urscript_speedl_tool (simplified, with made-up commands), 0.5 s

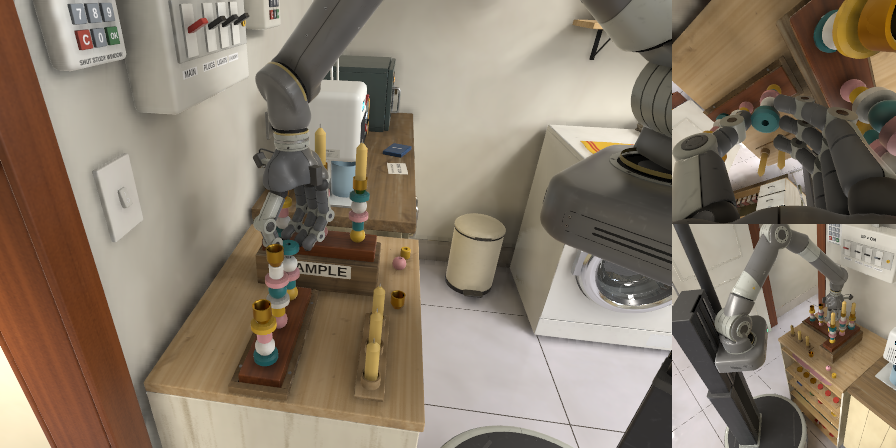R -63 407 678, 4 100 -8, 69 3 72, 35, tips 0 -55 176, 30 -4 167, 0 3 172, -30 -3 167. Base. Camera 564, 1 48 87, 100 -2 0

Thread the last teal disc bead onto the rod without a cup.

speedl(in_tool([0.003, 0.001, 0.026, 0.00, 0.00, 0.00]), a=5)
rq_move(222)
set_thumb([0.000, 0.000, 0.000])
set_index([0.000, 0.000, 0.000])
set_middle([0.000, 0.000, 0.000])
set_ring([0.000, 0.000, 0.000])
set_base([0.000, 0.000, 0.000])
